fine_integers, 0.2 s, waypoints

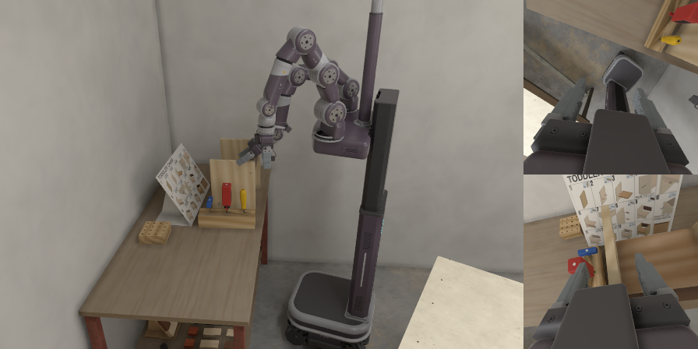R 489 115 1073, 76 21 -62, 26 -96 -1, 77. L 272 365 1205, 0 0 -100, 40 -92 0, 80. Base. Camera -223 1785 1908, 30 -84 -45, -94 -34 0
48944,11465,107286,-26976,-3567,-13072,7690,27234,36517,120535,30720,6466,51,7979,0,0,0

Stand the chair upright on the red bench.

46924,10877,110172,-27009,-3551,-13086,8616,27252,36528,120554,30733,6470,67,7979,-2,-3,4
